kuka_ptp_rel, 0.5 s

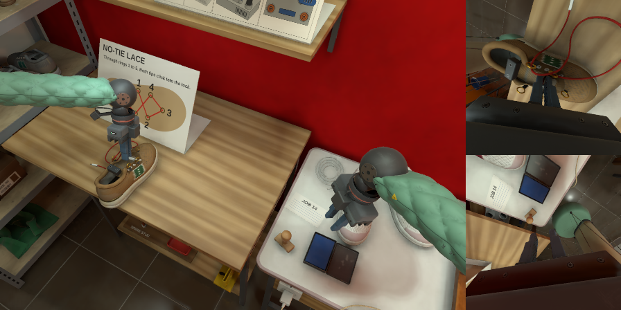R joints 107 81 -114 122 -78 78 102, 570 -431 196, -11 24 -97, -90 -44 0, 24. L joints 93 44 -111 101 106 -84 142, 701 211 99, -37 1 -93, 93 -4 -37, 6. Torso joints 664. Base. Camera 151 -287 928, 60 16 -79, 24 -97 -1

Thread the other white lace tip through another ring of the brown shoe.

R: PTP_REL {A1 0.32, A2 0.01, A3 -0.07, A4 0.02, A5 0.16, A6 0.19, A7 0.03}
L: PTP_REL {A1 2.64, A2 0.55, A3 0.53, A4 -0.40, A5 1.27, A6 -2.88, A7 -2.10}
L: GRIP(6.2)
SET_torso({t1 -2.4})
